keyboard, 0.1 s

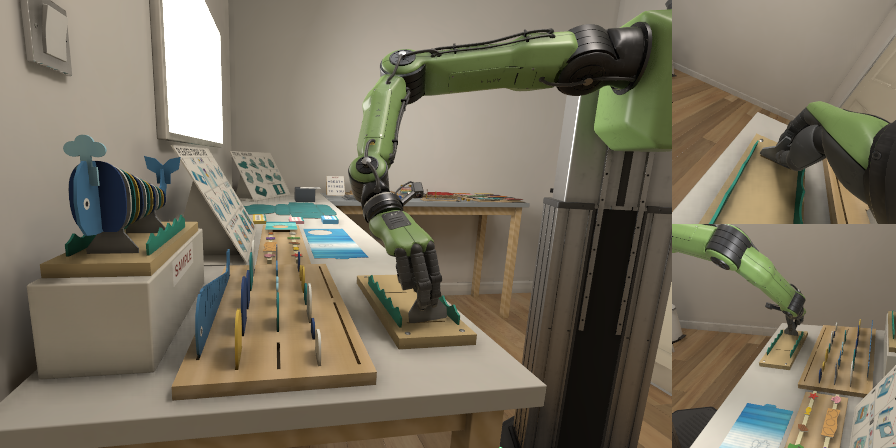R 138 199 503, 25 95 -15, 14 -19 -97, 0, tips 15 42 124, 21 56 125, 4 56 125, -10 40 66. Base. Camera 250, 1 18 98, 100 -3 0

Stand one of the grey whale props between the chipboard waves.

> a1 f1 w1
